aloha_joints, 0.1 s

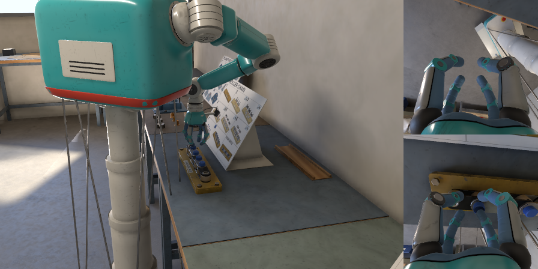R joints 66 30 -103 107 59 -64 -80, 301 -108 80, 0 -1 -100, -100 0 0, 34, tips 0 -24 123, 24 0 123, 0 23 123, -24 0 123. L joints 69 56 -102 121 -116 61 6, 321 230 137, -1 0 -100, 17 -99 0, 34, tips 0 23 123, 23 0 123, 0 -24 123, -24 0 123. Torso joints 668. Base. Camera -899 -743 597, 84 43 -34, 45 -89 -1
[1.200, 0.976, -1.777, 2.106, -2.022, 1.056, 0.103, 0.27, 0.000, 0.023, 0.123, 0.023, 0.000, 0.123, 0.000, -0.024, 0.123, -0.024, 0.000, 0.123, 1.158, 0.528, -1.796, 1.870, 1.038, -1.115, -1.401, 0.27, 0.000, -0.024, 0.123, 0.024, 0.000, 0.123, 0.000, 0.023, 0.123, -0.024, 0.000, 0.123, 0.668, 0.000, 0.000, 0.000]

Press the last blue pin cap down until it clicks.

[1.201, 0.975, -1.777, 2.101, -2.018, 1.055, 0.098, 0.27, 0.000, 0.023, 0.123, 0.023, 0.000, 0.124, 0.000, -0.024, 0.123, -0.024, 0.000, 0.123, 1.144, 0.517, -1.804, 1.845, 1.028, -1.104, -1.408, 0.27, 0.000, -0.024, 0.123, 0.024, 0.000, 0.123, 0.000, 0.023, 0.123, -0.024, 0.000, 0.123, 0.668, 0.000, 0.000, 0.000]
